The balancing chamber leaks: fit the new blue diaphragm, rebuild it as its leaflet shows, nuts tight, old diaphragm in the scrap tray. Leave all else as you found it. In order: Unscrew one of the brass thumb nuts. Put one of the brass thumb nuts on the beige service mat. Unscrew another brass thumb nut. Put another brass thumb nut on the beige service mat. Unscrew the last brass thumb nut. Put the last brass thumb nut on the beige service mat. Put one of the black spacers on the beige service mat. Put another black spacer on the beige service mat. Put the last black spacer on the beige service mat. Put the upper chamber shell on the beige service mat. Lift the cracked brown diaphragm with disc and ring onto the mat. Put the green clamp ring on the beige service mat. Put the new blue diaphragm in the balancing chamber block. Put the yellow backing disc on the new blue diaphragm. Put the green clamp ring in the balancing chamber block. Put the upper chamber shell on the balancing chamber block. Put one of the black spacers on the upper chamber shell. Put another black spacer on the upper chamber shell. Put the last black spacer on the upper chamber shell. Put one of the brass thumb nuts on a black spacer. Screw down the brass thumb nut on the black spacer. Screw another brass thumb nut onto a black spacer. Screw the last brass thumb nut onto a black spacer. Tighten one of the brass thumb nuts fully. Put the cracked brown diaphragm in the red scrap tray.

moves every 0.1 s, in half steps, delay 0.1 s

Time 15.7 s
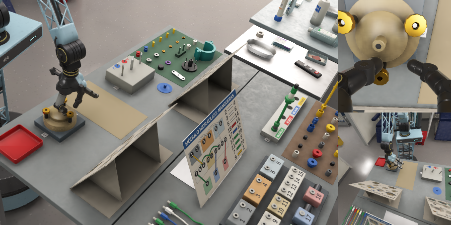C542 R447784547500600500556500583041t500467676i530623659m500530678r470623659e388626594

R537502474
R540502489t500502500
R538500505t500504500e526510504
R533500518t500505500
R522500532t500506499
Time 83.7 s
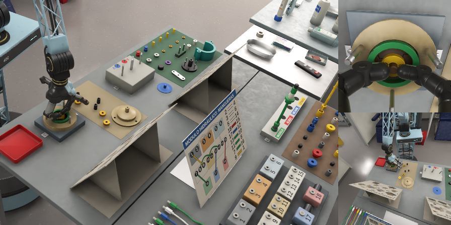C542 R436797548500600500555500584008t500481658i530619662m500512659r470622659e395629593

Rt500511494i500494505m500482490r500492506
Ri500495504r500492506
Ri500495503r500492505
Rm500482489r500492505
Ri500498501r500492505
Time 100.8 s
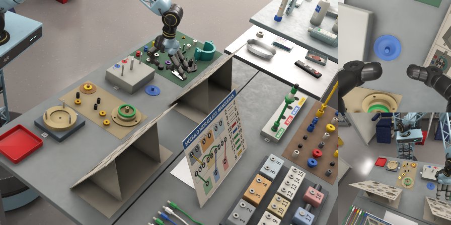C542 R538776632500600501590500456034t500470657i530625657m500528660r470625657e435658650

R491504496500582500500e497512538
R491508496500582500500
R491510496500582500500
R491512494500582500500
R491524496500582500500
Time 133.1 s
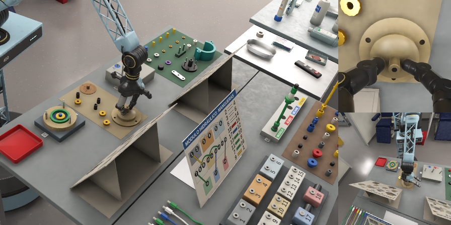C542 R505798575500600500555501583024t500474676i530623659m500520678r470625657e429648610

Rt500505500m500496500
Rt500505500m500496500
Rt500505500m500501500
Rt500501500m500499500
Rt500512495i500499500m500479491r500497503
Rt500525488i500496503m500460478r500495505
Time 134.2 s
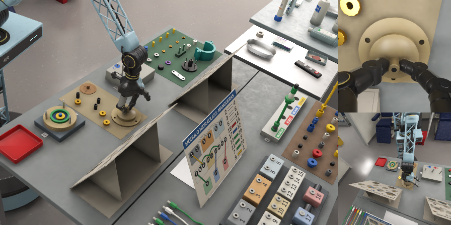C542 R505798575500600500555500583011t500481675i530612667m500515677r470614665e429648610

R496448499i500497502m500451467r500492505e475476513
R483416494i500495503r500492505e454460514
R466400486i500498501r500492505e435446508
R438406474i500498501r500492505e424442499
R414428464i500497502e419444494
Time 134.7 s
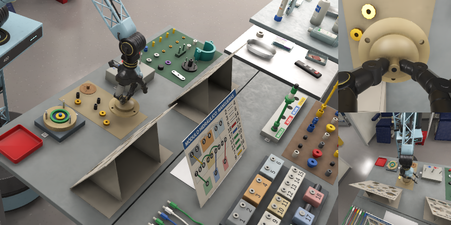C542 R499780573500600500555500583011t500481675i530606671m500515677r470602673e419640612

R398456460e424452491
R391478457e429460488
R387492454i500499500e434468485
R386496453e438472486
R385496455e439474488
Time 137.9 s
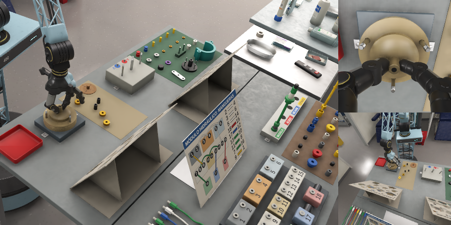C542 R436786548500600500556500583011t500481675i530596676m500515677r470595676e389625600

hold
Rt500500499m500500499
Rt500498499m500502499
R500496500t500493500i500510495m500508500r500510495
R500472500t500487500i500517491m500513500r500519489
R503446505500504500500t500488501i500517490m500512501r500520488
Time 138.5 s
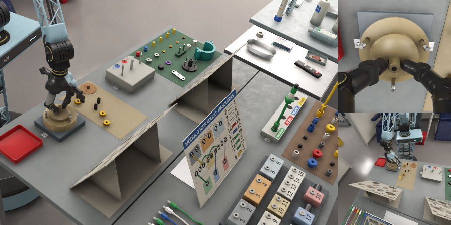C542 R436785548500600500556500583023t500475675i530600674m500522677r470599674e389625601

R520428529500516500500t500493501i500516489r500519487
R544428557500530500500i500513490r500513491
R567448583500542500500i500510492r500508494
R577474595502548500500i500506495r500504497e512500546
R582496601502552500500i500503497r500501499
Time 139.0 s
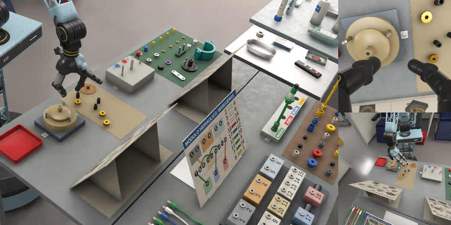C542 R447769561500600499574500567042t500466676i530622659m500531678r470623658e379620611

R585508605502554500500r500502498
R577530602502550500500i500501499
R568556587502544498500r500502498
R551586565500534498500r500503497
R535604543500522498500
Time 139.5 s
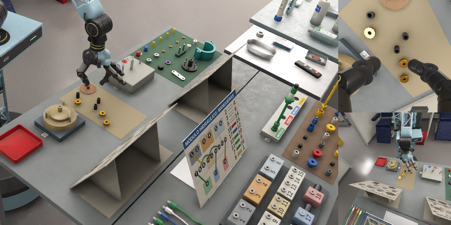C542 R467777586499600500596501528042t500466676i530625657m500531678r470622659e392624621

R518594520502512498500
R505570505
R498536500
hold
R498502498
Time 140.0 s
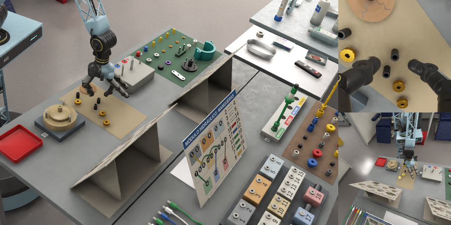C542 R470795591499600501598501520042t500466676i530625657m500531678r470622659e409633622

R498500498
hold
hold
R500520500t500504500m500497500r500503497
R502538498t500505500m500495500
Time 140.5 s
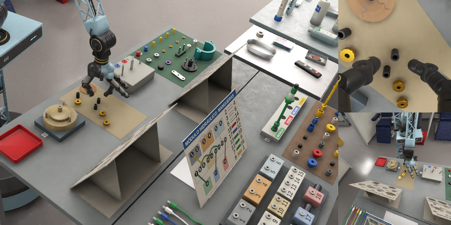C542 R470796591500600501598500520042t500466676i530625657m500531678r470622659e409633621

R502546498t500505500
R500542500t500505500m500495500r500503497
R498526500t500505500m500495500
R500508500t500505500m500495500
Rt500505500m500495500
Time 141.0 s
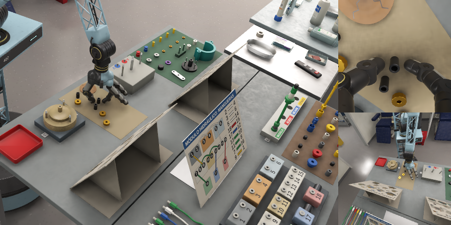C542 R471805590499600501598501520028t500473676i530625657m500524678r470621660e417638619

Rt500505500m500495500
Rt500505500m500495500
Rt500505500m500495500
Rt500505500m500495500
Rt500505500m500495500
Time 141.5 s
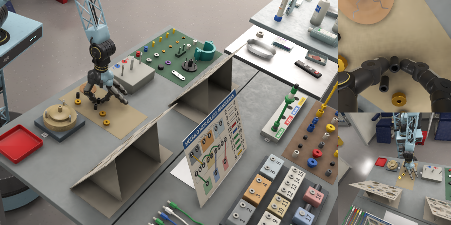C542 R470805591500600501598500520014t500480676i530625657m500518678r470621660e416638619

Rt500503499i500499501m500495498
Rt500509496i500495504m500485493r500500499
Rt500515493i500493506m500476488r500496503
Rt500516493i500492506m500475488r500493505
R500496500t500517493i500492506m500475488r500494504
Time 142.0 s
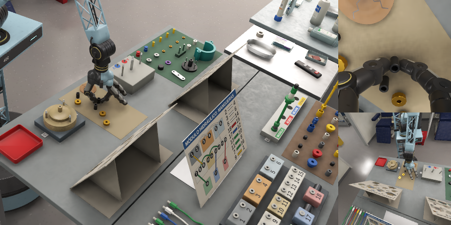C542 R470805591500600501598500520010t500482675i530620661m500515677r470615665e416638619

R498472498t500516493i500492506r500497502e482486514
R496444491498496500500i500492505r500499500e462472516
R486418470498486500500i500492505e437460496
R474410443500474500500i500492505e425456477
R462420413502464500500i500492505r500504497e431464462
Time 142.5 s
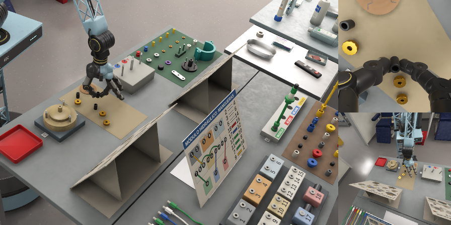C542 R469792586500600500596500527010t500483675i530608669m500515677r470603673e408632620

R454440397500454502500i500492504
R450460386500450502500i500491504
R447470381500450502500
R447474381500450502500
R452476388498450502500
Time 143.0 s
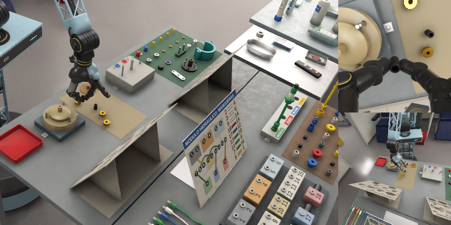C542 R456778558500600501576500565010t500483675i530596675m500515677r470602674e393625608

R461482409498460500500
R472488436498472500500
R485492468498486502500
R496498491
hold
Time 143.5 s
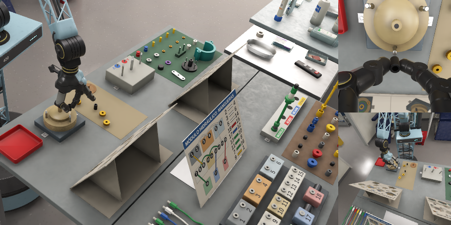C542 R448775540500600500555500584010t500483675i530596675m500515677r470602674e388625598

hold
R500518500
R502538500
R502544500
R500536500
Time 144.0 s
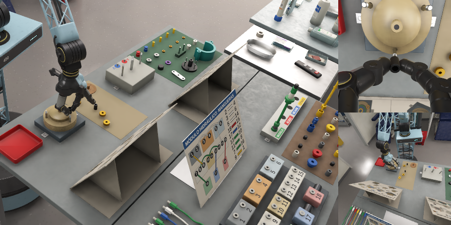C542 R448780540499600500555501583010t500483675i530596675m500515677r470602674e391626597

R500532500
R500536500
R500536500e525514491
R500530500e522514493
R500518500
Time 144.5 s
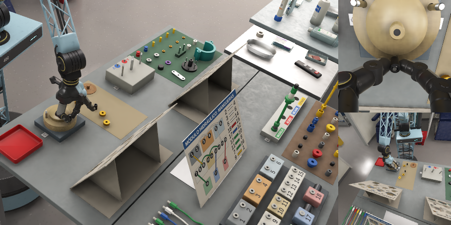C542 R448789540499600500555501583010t500483675i530596675m500515677r470602674e397630593

hold
hold
hold
hold
Rt500508497m500487495r500503498
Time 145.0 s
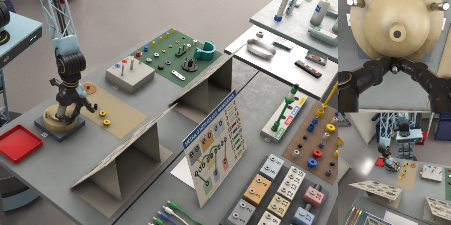C542 R448791540499600500555501583010t500483675i530596675m500515677r470602674e399631593

R500498502t500499500m500499500r500501500
Rm500501500
hold
Rt500500499m500501500
R500496500t500499500i500502499
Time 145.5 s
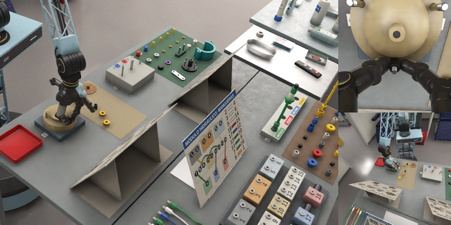C542 R448791540499600500555501583014t500480676i530596675m500517678r470602674e399631593

R500474500t500495500i500507497m500505500r500505497
R500446500t500490500i500514492m500510500r500513491
R499414504t500487500i500521488m500512500r500515489
R499400514500506500500i500519488m500510500r500510493
R496420552502522500500i500514490r500511491
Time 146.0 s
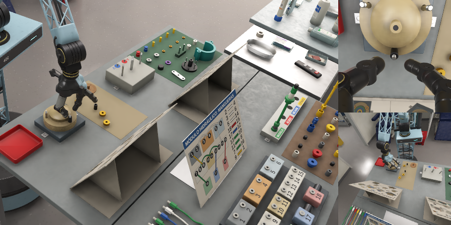C542 R448777541500600499556501583034t500471676i530613666m500527678r470614666e392627597

R495456593502538500500i500508494r500508493
R496484618500548500500i500505496r500506495
R494496624500550500500
R492504623502550500500i500501499
R495514622504550501500r500503497
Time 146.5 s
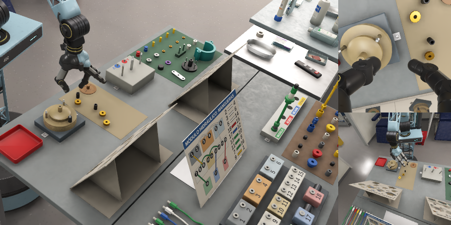C542 R447768567500600499583500556042t500466676i530625657m500531678r470622659e377619611

R495536614504546501500
R496560600502540500500i500502498r500502498
R498586573502530500500r500504496
R498600547502520500500e588528512
R497588522
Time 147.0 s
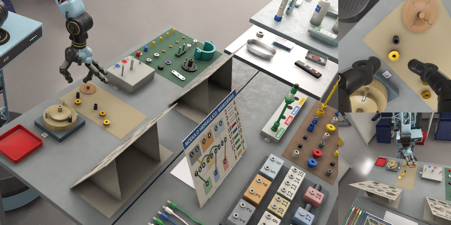C542 R446784593499600500597501523042t500466676i530622659m500531678r470622660e381620619

R498564508
R498532500500500498500
hold
hold
hold
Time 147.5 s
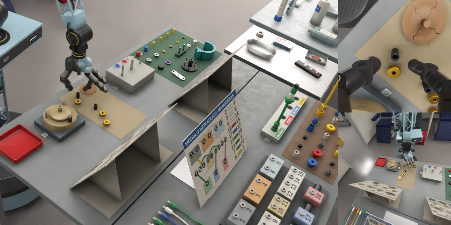C542 R445795595499600500598501520042t500466676i530622659m500531678r470622660e394625619

hold
R502520500t500503500i500502498m500497500r500503497
R502540500t500504500m500495500
R502548498t500504500
R502540500t500504500i500503497m500495500
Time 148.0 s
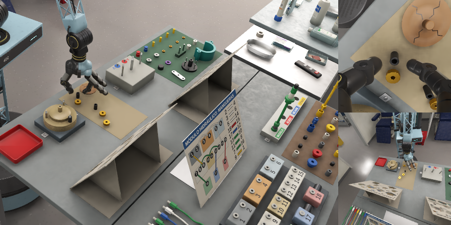C542 R446801595499600500598501520036t500469676i530622660m500528678r470621660e398627617

R500522500t500504500m500495500
R500508500t500504500m500495500
Rt500504500m500495500
Rt500504500m500495500
Rt500504500m500495500
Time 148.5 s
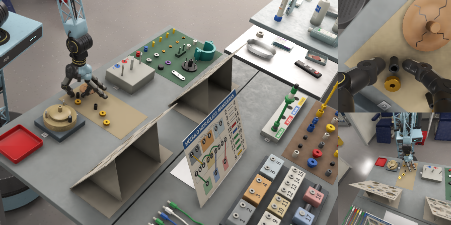C542 R446805595500600500598500520024t500474675i530621660m500521678r470621660e404630616

Rt500504500m500495500
Rt500504500m500495500
Rt500504500m500495500
Rt500504500m500495500
Rt500502499m500495498
Rt500508497i500500499m500486494r500501499
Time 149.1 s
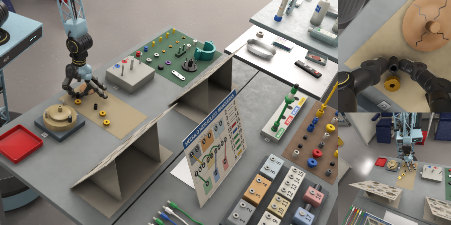C542 R446805595500600500598500520013t500479676i530621660m500515679r470621660e404630616

Rt500514494i500497503m500477488r500497503
R500496500t500516494i500493505m500476488r500493505
R498474498t500516493i500493505m500476488r500492506
R499446496500502500500t500516494i500493505r500492506
R494416482500504500500i500492505r500492505
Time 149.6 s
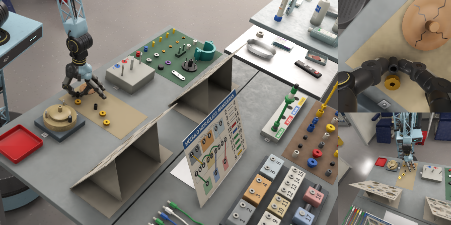C542 R446803595500600500598500520010t500480675i530614666m500513677r470614666e402629616

R490400463500508500500i500492505r500493505
R482406436500516500500i500493504
R477424413502520502500i500493504r500496503
R473448395502524502500i500494503r500500499
R472466391500526502500
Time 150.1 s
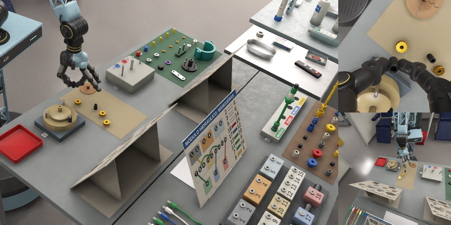C542 R442780582500600500599499510010t500481675i530603672m500513677r470606672e380620616

R473482410500520502500i500496502r500503498
R484490435498514502500i500496502
R491496467498508502500
R496498489
hold
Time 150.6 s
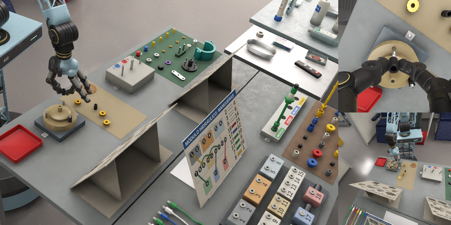C542 R437775562500600501600500494010t500481675i530597676m500513677r470605672e378619611

hold
R502520498
R504540499e542514495
R504544499
R502536500
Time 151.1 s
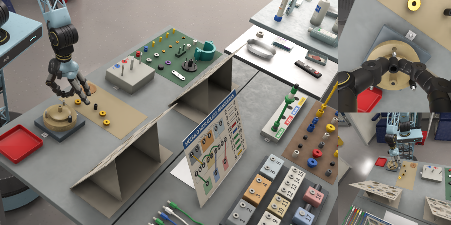C542 R437779561500600500600500494010t500481675i530596676m500513677r470606672e382621611

R498534500
R500536498
R500536500
R500530500
R500518500
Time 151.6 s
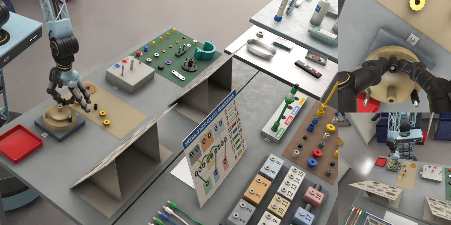C542 R438789561499600500600501494010t500480675i530596676m500513677r470606672e391624608

hold
hold
hold
Rt500512495i500499500m500482492r500502499
R500498500t500504499m500494498r500501500
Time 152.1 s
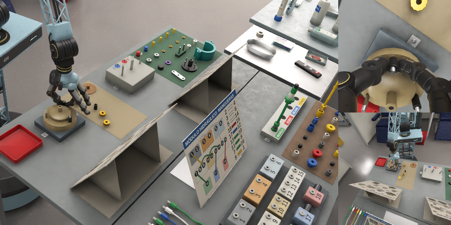C542 R438791561500600500600500494010t500480675i530596676m500513677r470606672e393625607

Rt500499500i500501500m500501500
R500498500i500501500
Rt500499500
R500496500m500500499
R500478500t500497500m500502500
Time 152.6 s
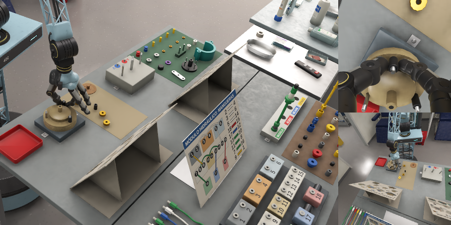C542 R438791561500600500600500494014t500478676i530596676m500515678r470605672e392625607

R500452502t500492500i500509495m500509500r500507496
R500422502t500487499i500516491m500513500r500507495
R507406504500498500500t500487500i500517490m500514500r500513491
R536420521500490500500t500493500i500515489r500511492
R569448540502484502500t500498501i500511491r500511491
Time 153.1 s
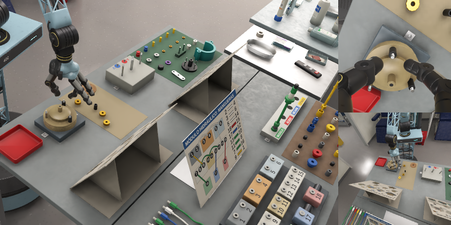C542 R438776562500600500600500495036t500468675i530610669m500527678r470612667e379620612

R592484554502480502500i500510491r500508493
R597512559500476502500i500508494
R588542555500478500500t500501500
R578568546500482498500
R556590533500486498500e594540503
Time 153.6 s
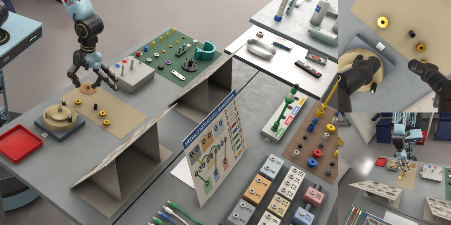C542 R460773575499600500599501513043t500466676i530625657m500532678r470624657e388623615

R534596520500492498500
R514582509500496498500
R502560500
R498532500
hold
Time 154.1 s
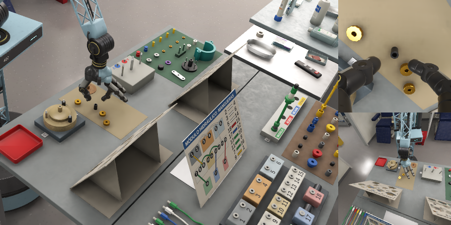C542 R469794580499600500598501520042t500466676i530624657m500532678r470624657e408632614

hold
hold
R500518498t500502500m500499501
R500538498t500505500m500496501
R500546498t500505500
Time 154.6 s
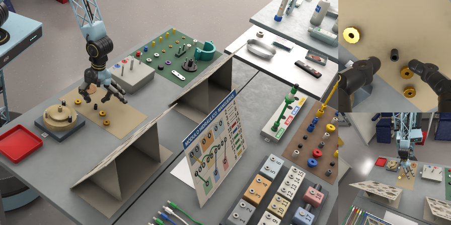C542 R469797580500600500598500520042t500466676i530624657m500532678r470624657e410633613

R500542500t500505500m500494500
R500524500t500505500m500494500
Rt500505500m500494500
Rt500505500m500494500
Rt500505500m500494500
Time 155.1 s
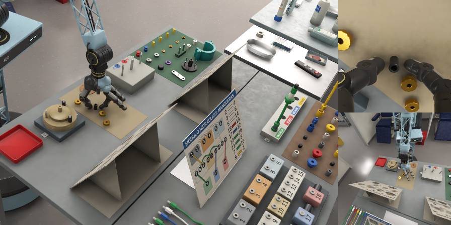C542 R469805580500600500598500520028t500473676i530624657m500524679r470624657e416638611

Rt500505500m500494500
Rt500505500m500494500
Rt500505500m500494499
Rt500505500m500494499
Rt500503499m500493498
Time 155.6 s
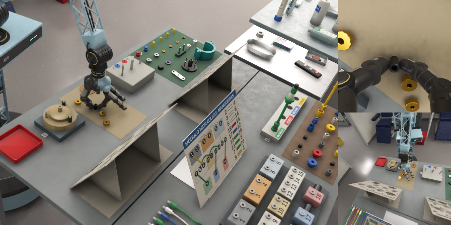C542 R469805580500600500598500520013t500480676i530624657m500516679r470624657e416638611

Rt500509496i500497503m500484493r500494505
Rt500515493i500493506m500475488r500493506
Rt500517493i500491508m500474487r500492506
R500496500t500517493i500492507m500474487r500492506
R498476500i500492506r500492506
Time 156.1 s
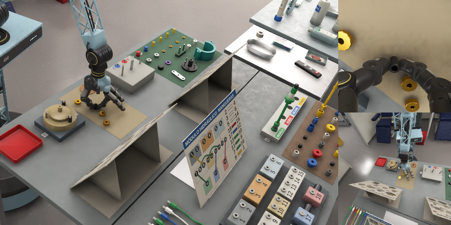C542 R469805580500600500598500520010t500482675i530618663m500515678r470617663e416638611

R497448497500502500500i500493505r500492505
R490416491500508500500i500494504r500492505
R478398481500518500500i500494504r500492505
R455402463502536500500i500495503r500492505
R435420444502554500500i500496502r500492505
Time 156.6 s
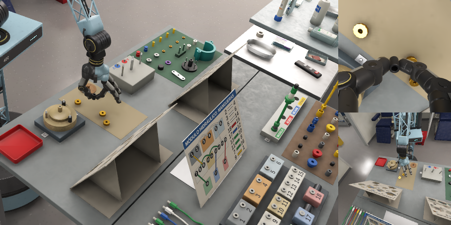C542 R465786577501600500599499510010t500482675i530608670m500515678r470605671e403629614

R421448431502568502500r500492504
R413470423500574502500i500496502e457484500
R408488419500578502500i500495502
R404494419500580502500i500495503r500497501
R406498419500578502500i500495502
